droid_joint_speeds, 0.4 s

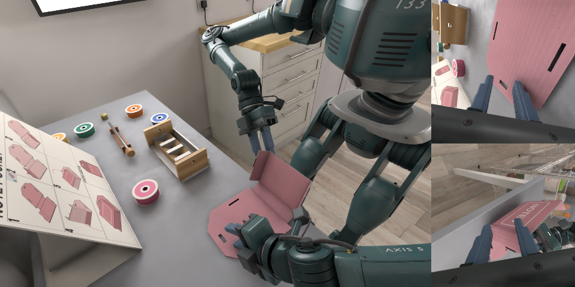R joints 57 56 -84 132 -122 40 -107, 346 -52 864, 22 68 -70, -16 74 66, 36. L joints 66 37 -91 77 -52 40 -164, 527 58 810, 9 -79 -61, -6 61 -79, 32. Torso joints 367. Camera 677 289 1293, -38 -68 -63, -84 54 -9

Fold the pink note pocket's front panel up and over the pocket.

[0.25, -0.19, 0.08, -0.31, 0.37, 0.16, -0.27, 0.67, 0.00, 0.00, 0.00, 0.00, 0.00, 0.00, 0.00, 0.71, 0.000]
